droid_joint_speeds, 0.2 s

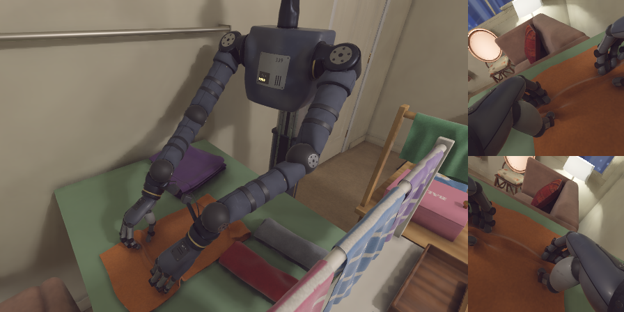R joints 42 2 -43 49 9 -42 50, 697 -36 818, 10 23 -97, 99 -12 8, 22, tips 16 35 121, 20 69 124, 4 75 124, -13 76 122, -28 78 109. L joints 42 6 -29 44 32 -39 7, 710 103 818, 5 -25 -97, -99 12 -8, 22, tips 17 -35 121, 21 -69 124, 4 -75 124, -12 -77 121, -27 -77 109. Torso joints 789. Base. Camera 909 486 1441, -66 -54 -53, -65 76 3

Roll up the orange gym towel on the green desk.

[-0.06, 0.03, 0.00, 0.09, -0.07, 0.03, 0.05, 0.97, -0.002, 0.002, 0.004, 0.001, -0.018, 0.001, 0.000, -0.024, -0.001, 0.000, -0.031, 0.000, 0.000, -0.030, 0.000, -0.05, 0.02, 0.00, 0.08, -0.01, 0.02, 0.02, 0.97, -0.002, -0.001, 0.006, 0.000, 0.012, 0.000, 0.000, 0.022, 0.001, 0.000, 0.029, 0.000, 0.000, 0.026, 0.000, 0.000, 0.000, 0.000, 0.00]
